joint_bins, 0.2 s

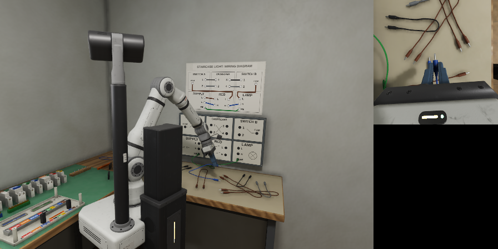R joints 99 21 115 -36 38 89, -97 -490 118, -38 -14 -91, -34 94 0, 11. Torso joints 480. Base. Camera -730 605 556, 61 -78 -16, -79 -62 2

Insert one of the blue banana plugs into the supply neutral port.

129 113 116 147 142 80 1 128 128 128 128
